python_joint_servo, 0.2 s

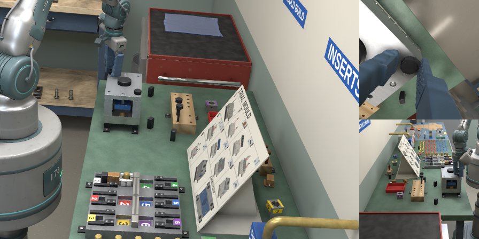R joints -71 29 109 7 39 21, 185 502 154, -6 7 -100, -70 71 9, 32. Torso joints 276. Base. Camera 658 -1260 967, -10 87 -48, 98 17 11
arm.servo_j([-1.237, 0.510, 1.905, 0.121, 0.684, 0.366])
arm.gripper.move(0.032)
torso.move(0.276)
base.move(0.000, 0.000, 0.000)

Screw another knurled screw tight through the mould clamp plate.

arm.servo_j([-1.234, 0.517, 1.893, 0.130, 0.737, -0.164])
